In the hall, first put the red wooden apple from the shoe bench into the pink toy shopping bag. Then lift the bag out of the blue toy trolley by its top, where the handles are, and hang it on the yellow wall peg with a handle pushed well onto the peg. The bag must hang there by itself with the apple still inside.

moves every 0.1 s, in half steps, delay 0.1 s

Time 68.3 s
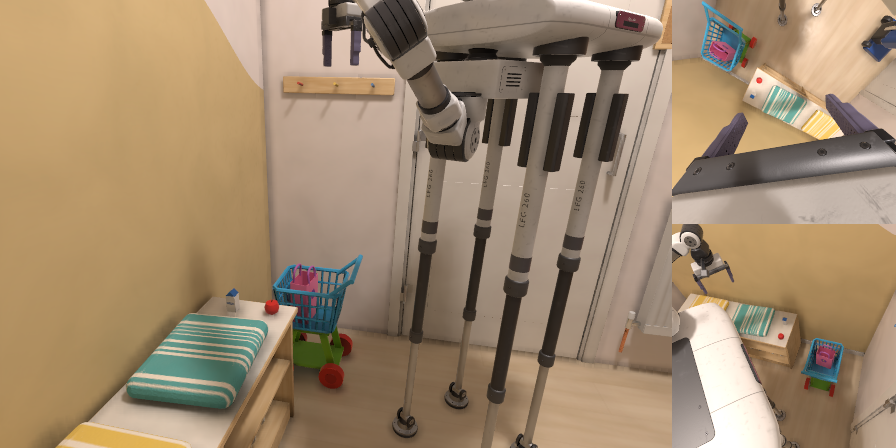C520 R503491517501600500555500416110e526475441

hold
R500502500
R500508500e500508500
R500516500e500516500
R500524500e500524500
R500530500e500530500
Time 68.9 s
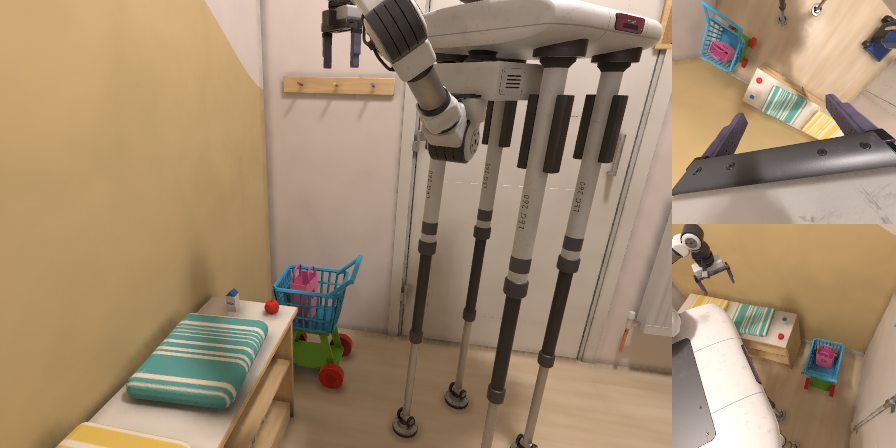C520 R503492517501600500555500416110e526477441

R500538500e500538500
R500544500e500544500
R500552500e499548498
R500552500e498548496
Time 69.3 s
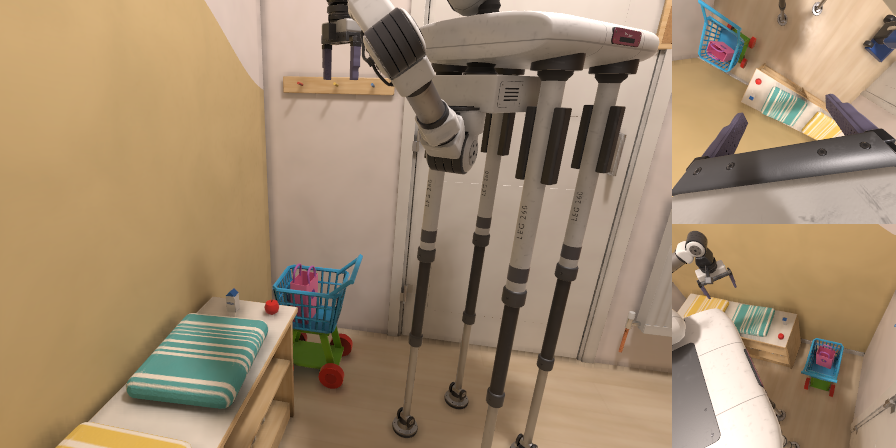C520 R503500517501600500555500416110e526484441

R500546500e499544498
R500542500e500542500
R500542500e500542500
R500542500e500542500
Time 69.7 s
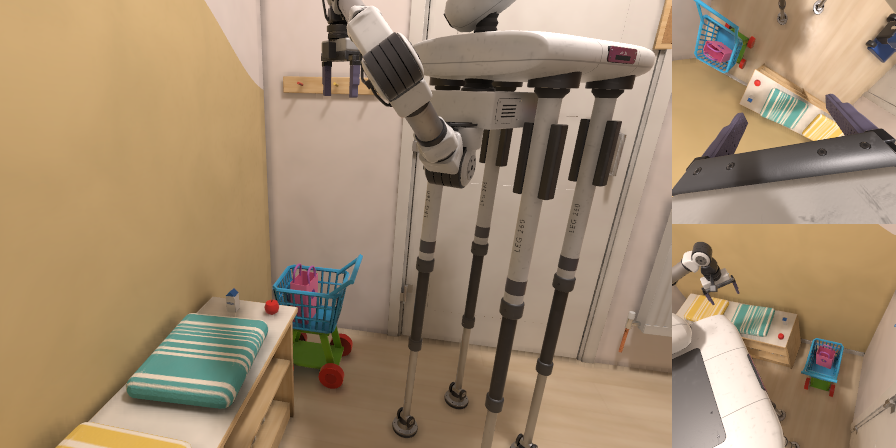C520 R503510517501600500554500416110e525494441

R500540500e500542500
R500542500e500542500
R500542500e500542500
R500542500e500542500
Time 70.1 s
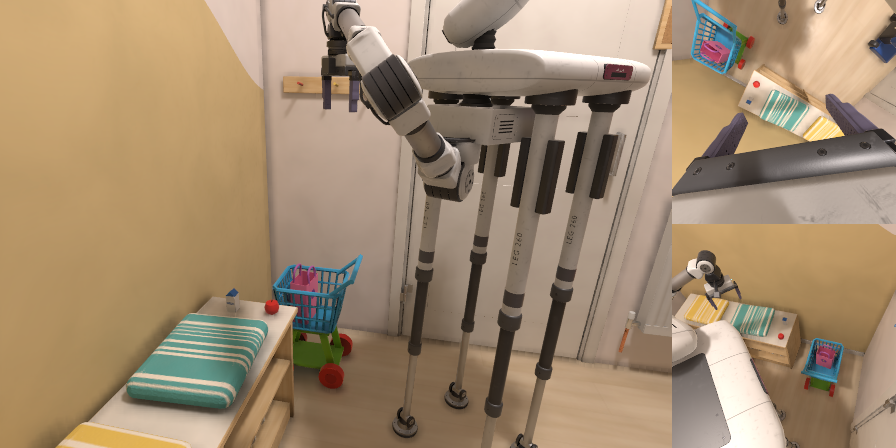C520 R503519517501600500554500416110e525502441

R500540500e501542502
R500542500e500544500
R500544500e500544500
R500546500e499544498
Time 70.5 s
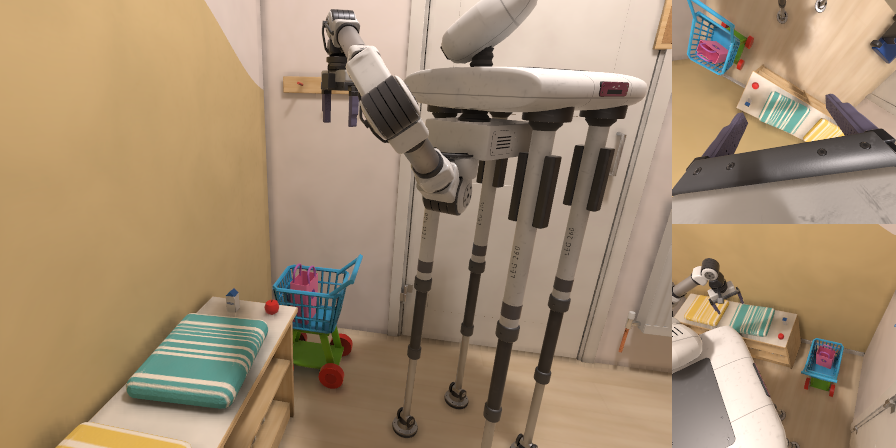C520 R503527517501600500555500416110e526511441

R500540500e500542500
R500542500e500542500
R500542500e500542500
R500542500e502542499
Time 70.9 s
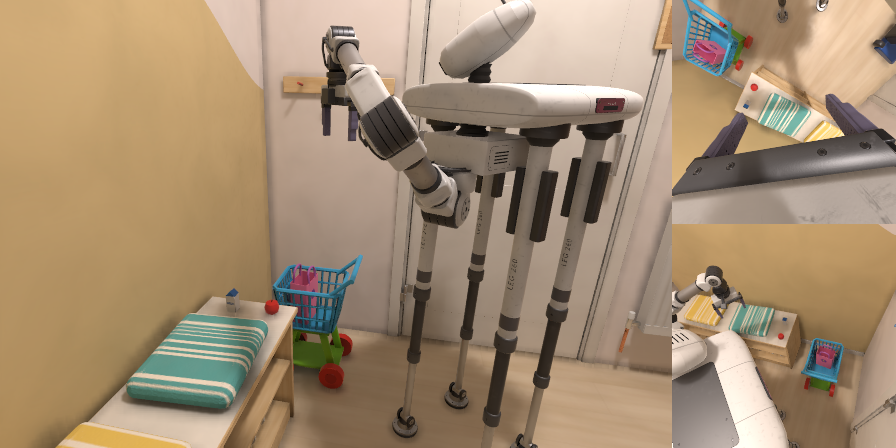C520 R503536517501600500554500416110e525520441

R500544500e500544500
R500544500e500544500
R500544500e500544500
R500544500e500544500
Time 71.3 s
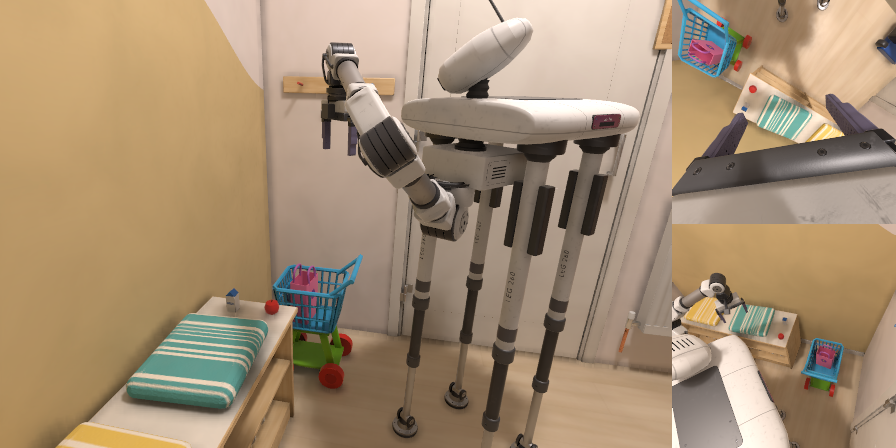C520 R503545517501600500554500416110e525529441

R500544500e500544500
R500542500e500544500
R500542500e500542500
R500540500e500542500
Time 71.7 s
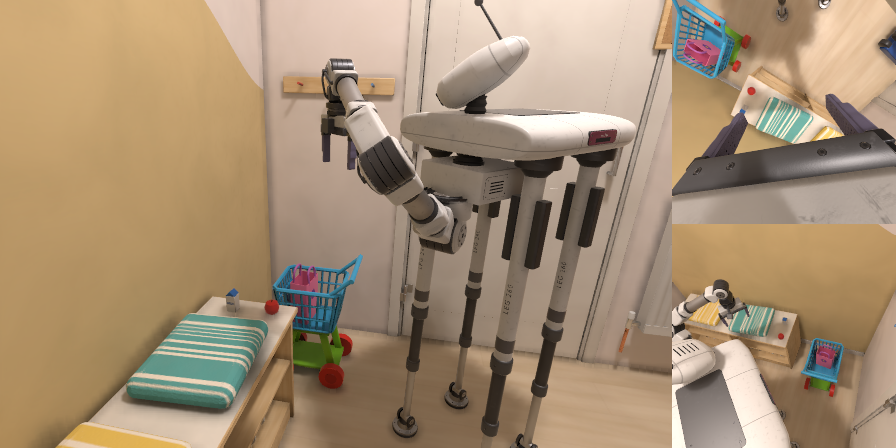C520 R503553517501600500555500416110e525538441

R500540500e500542500
R500542500e500544500
R500544500e500544500
R500546500e500544500
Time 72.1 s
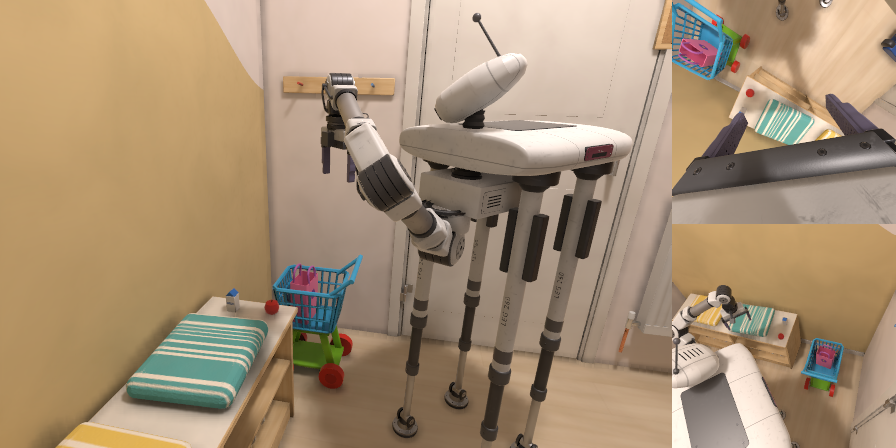C520 R503563517501600500555500416110e525547441

R500542500e500542500
R500536500e501540502
R500528500e502536504
R500522500e502526504
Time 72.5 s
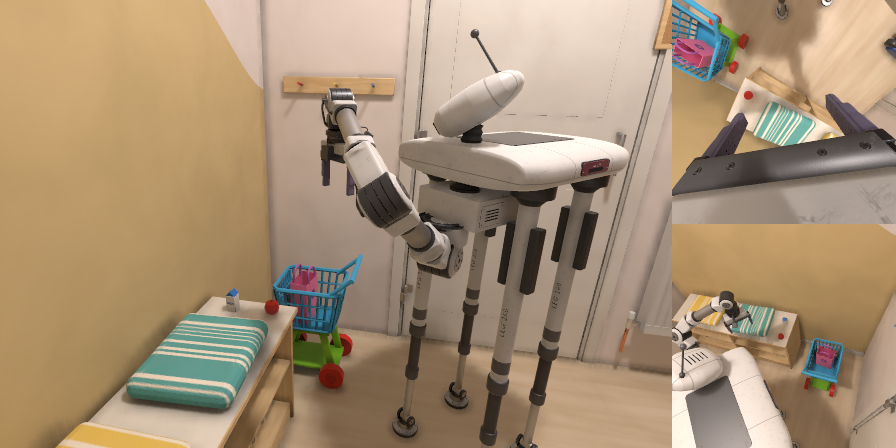C520 R503571517501600500555500416110e525555441

R500512500e501514502
hold
hold
R494512505500492500470
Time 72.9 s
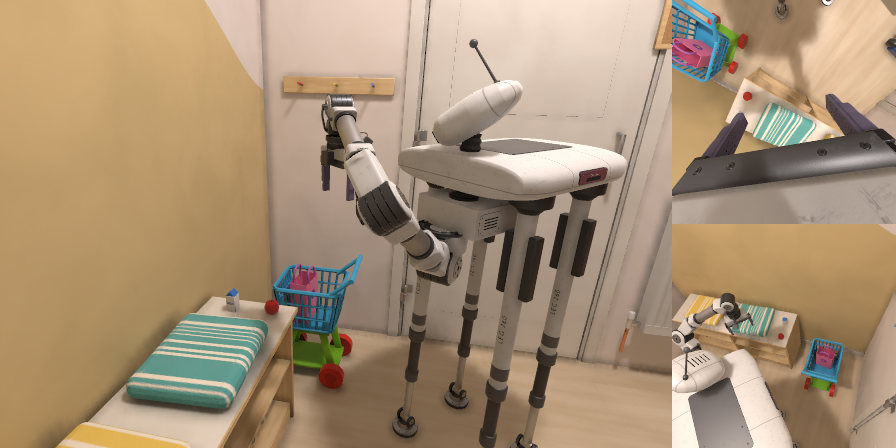C520 R503574517501600500555500416110e526559442

R486524508500484500500
R477536512500474500500
R472542517500468500500
R469548518500464500500e486508504
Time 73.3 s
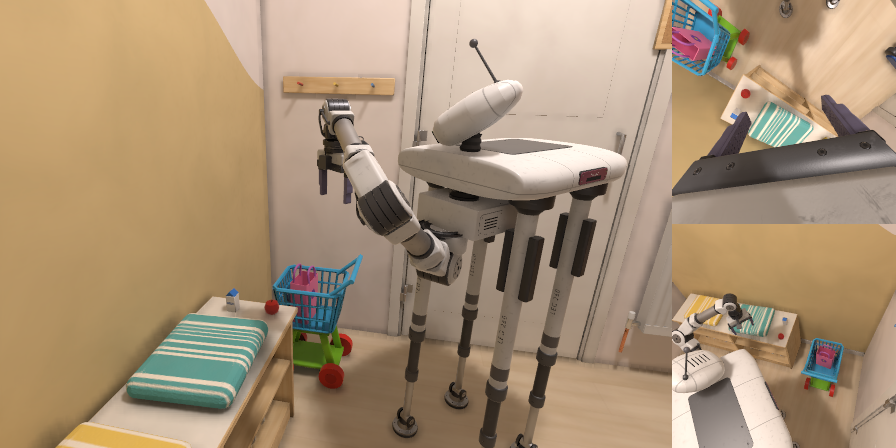C520 R500578519501600500563499422092e526559442

R467552519500462500500e463528506
R465554520501460502500e449542508
R466552522501460502500e460532509
R466552522500460500500e471522509
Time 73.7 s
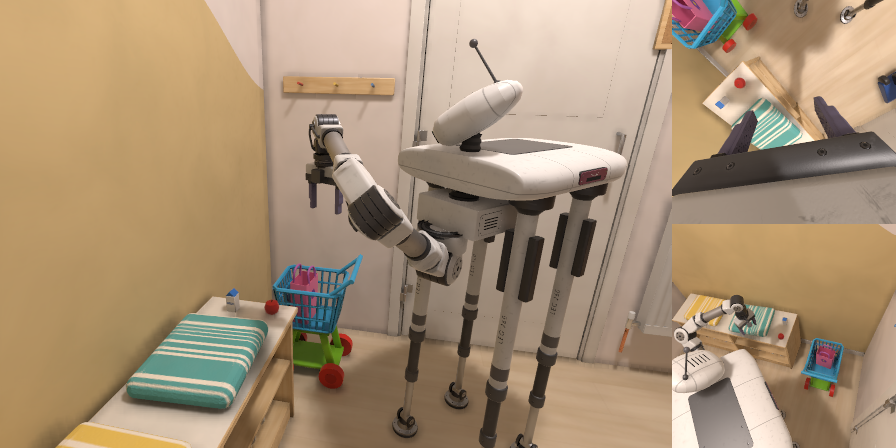C520 R494589523501600500581499442080e520563443

R465552520500460500500e467526510
R463552521501460502500e472524510
R465552520501460502500e480516509
R466552522500460500500e473524512
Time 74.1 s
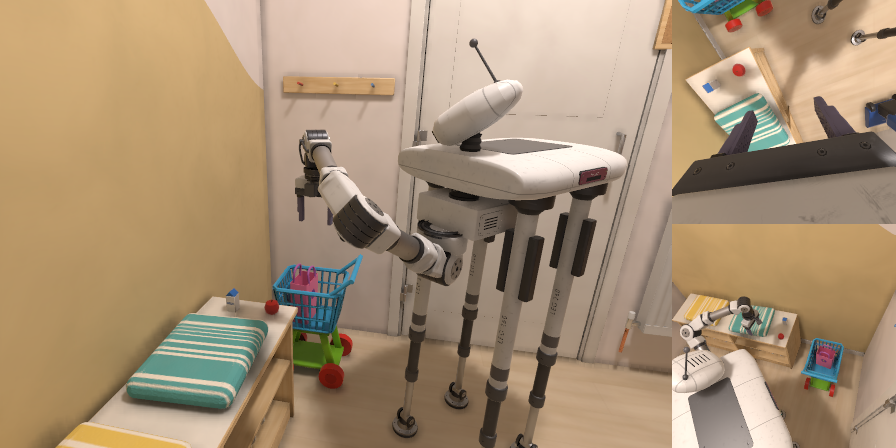C520 R486599527501600500594499467080e514568445

R466552522500460500500e469528514
R466554522503462501500
R467552519501462502500
R465552520500460500500e472526515
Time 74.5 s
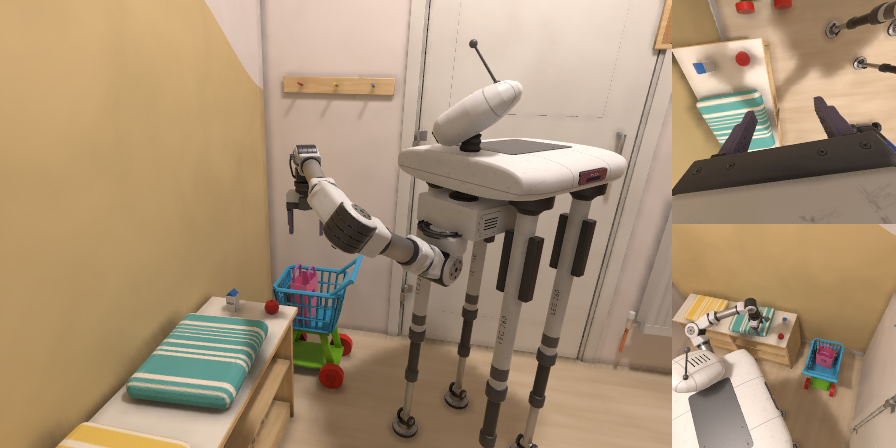C520 R480610531501600500600499495080e508572448

R465552520500460500500e466536517
R465554520501460502500e472528517
R466552522501460502500
R466552522501460502500
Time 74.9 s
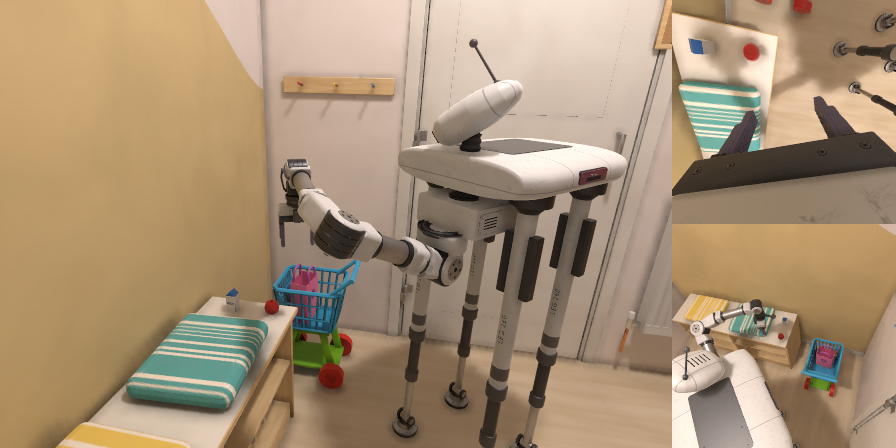C520 R473621535500600500597500523080e503577451

R465552520500460500500
R465552520500460500500e472536521
R466552522500462500500e470548520
R465554520501462502500e474538520
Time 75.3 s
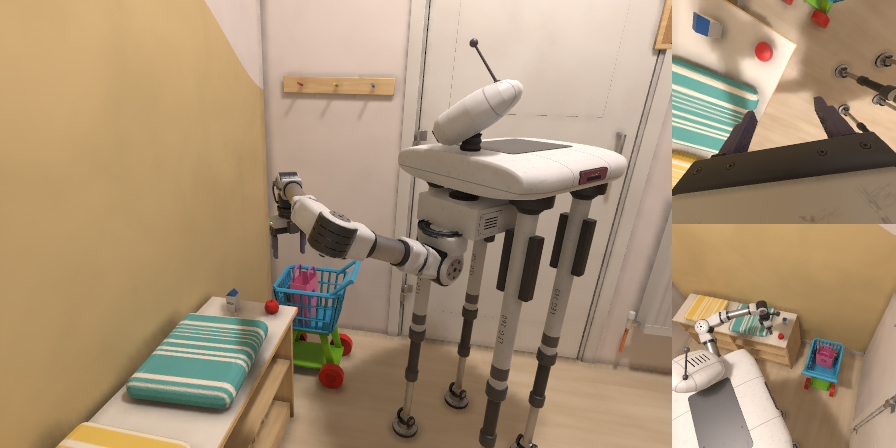C520 R466632540500600499586500550080e499580456

R465550520501460502500
R466550522501460502500
R466554522500460500500
R466552522500460500500
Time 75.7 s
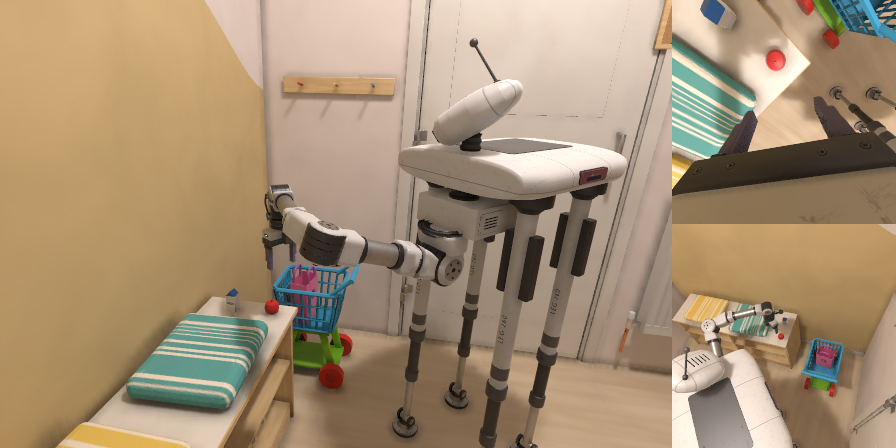C520 R459641544500600500572500570080e494586461

R465556520501460502500
R467570519501462502500
R471584518500464500500
R475590513500474500500
